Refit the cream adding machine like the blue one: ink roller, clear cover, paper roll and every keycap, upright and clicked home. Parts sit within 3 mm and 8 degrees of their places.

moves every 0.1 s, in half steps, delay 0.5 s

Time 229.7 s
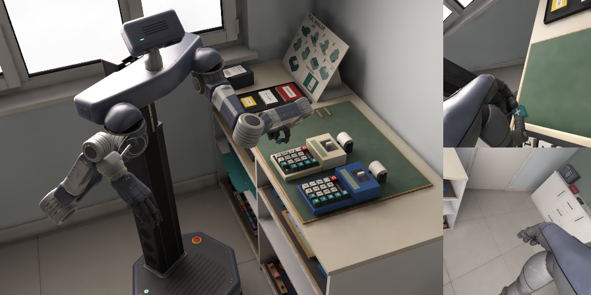C538 R422773524500600500580500440096t515488623i521606624m504606625r487607622l472604602e352781544 L535831671500600500577500436008t518470607i518438608m507456564r490458557l478459551e503762602

L506500464500580500500e416496500
L508502462500578498500e422492503
L508504462500578498500e430486505
L506504462500580500500
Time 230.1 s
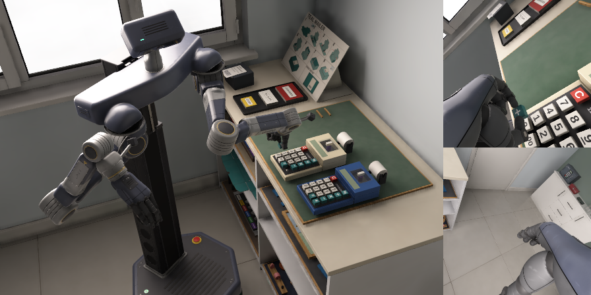C538 R422773524500600500580500440096t515488623i521606624m504606625r487607622l472604602e352781544 L536830663500600500527500404008t518470607i518438608m507455563r490457556l478458551e481762595

L506510464500580500500
L507516466500578500500e460520512
L507518468500574500500e461556520
L505520470500566500500
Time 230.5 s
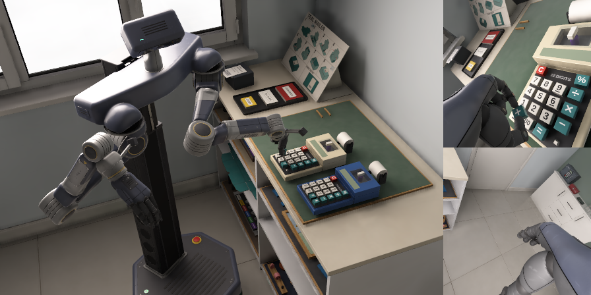C538 R422773524500600500580500440096t515488623i521606624m504606625r487607622l472604602e352781544 L538830654500600500468500405008t518470607i518438608m507455563r490457556l478458551e462761594

L503518476500550498500
L503514486498532498500
L502510494498514500500
L500506500
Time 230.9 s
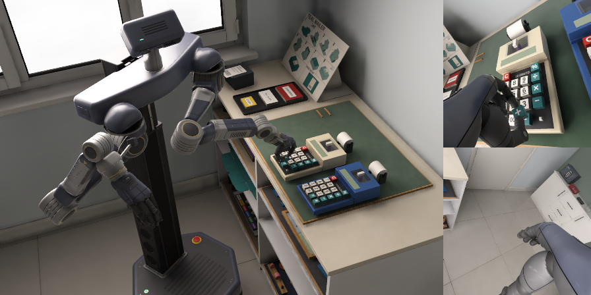C538 R422773524500600500580500440096t515488623i521606624m504606625r487607622l472604602e352781544 L539832646500600500425500434008t518470607i518438608m507455563r490457556l478458551e452760596

hold
hold
hold
L500508504
